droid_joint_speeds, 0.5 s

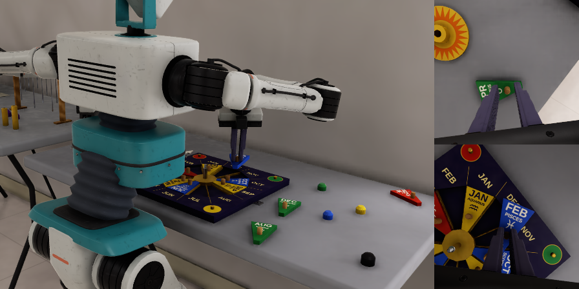R joints 79 30 -86 109 -109 80 36, 453 -46 83, 19 16 -97, 68 -73 1, 11. L joints 106 108 -120 138 77 -84 -19, 240 400 58, 0 -1 -100, -77 -64 0, 30. Torso joints 298. Base. Camera -773 -906 573, 76 58 -29, 62 -79 4

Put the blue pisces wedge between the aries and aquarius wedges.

[-0.01, -0.38, -0.05, -0.03, 0.03, -0.05, -0.38, 1.00, 0.01, 0.09, -0.03, -0.01, -0.04, 0.01, -0.09, 0.77, 0.000, 0.000, 0.000, 0.000]
